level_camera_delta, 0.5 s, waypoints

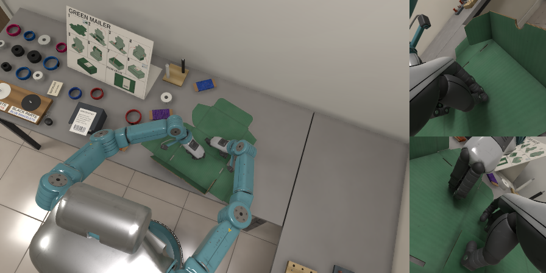R 124 1371 470, -5 100 5, -77 -7 63, 29, tips 16 16 107, 16 77 108, 6 43 75. L 31 1366 434, 1 100 1, -86 1 51, 0, tips 11 -47 121, 20 -41 122, 3 -48 123. Base. Camera 1381, 5 93 36, 100 -5 0

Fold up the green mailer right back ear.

R504492499502500503499t500499500i500500500m500500500 L499512501499500502501t509470483i498516489m503511496 B500500500
